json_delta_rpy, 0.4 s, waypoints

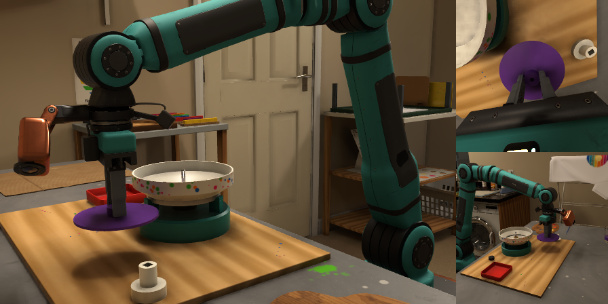R 717 -286 105, 0 0 -100, 53 85 0, 29. Camera 1222 253 316, -83 -54 -18, -54 84 -2

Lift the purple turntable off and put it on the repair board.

{"arm": {"position": {"x": 0.4, "y": 0.8, "z": -74.1}, "rotation": {"roll": -0.1, "pitch": -0.2, "yaw": 0.0}, "grip": 0.21}}
